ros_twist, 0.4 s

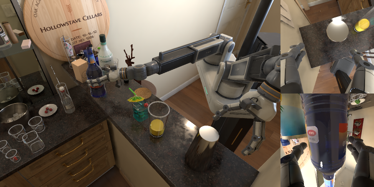R 791 251 122, 99 -1 -14, 1 100 0, 109, tips 0 -64 145, 12 62 147, -12 62 147. L 231 608 187, 38 17 -91, 42 -91 0, 119, tips 0 69 145, 12 -67 147, -12 -67 147. Camera 489 951 634, 6 -75 -66, -100 -8 0

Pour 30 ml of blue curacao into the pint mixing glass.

right_twist: {linear: {x: 0.060, y: -0.003, z: -0.007}, angular: {x: 0.00, y: 0.00, z: 0.00}}
right_gripper: {position: 0.099}
right_thumb: {thumb_x: 0.000, thumb_y: 0.010, thumb_z: 0.000}
right_index: {index_x: 0.000, index_y: -0.011, index_z: 0.000}
right_middle: {middle_x: 0.000, middle_y: -0.011, middle_z: 0.000}
left_twist: {linear: {x: 0.000, y: 0.000, z: 0.000}, angular: {x: 0.00, y: 0.00, z: 0.00}}
left_gripper: {position: 0.119}
left_thumb: {thumb_x: 0.000, thumb_y: 0.000, thumb_z: 0.000}
left_index: {index_x: 0.000, index_y: 0.000, index_z: 0.000}
left_middle: {middle_x: 0.000, middle_y: 0.000, middle_z: 0.000}
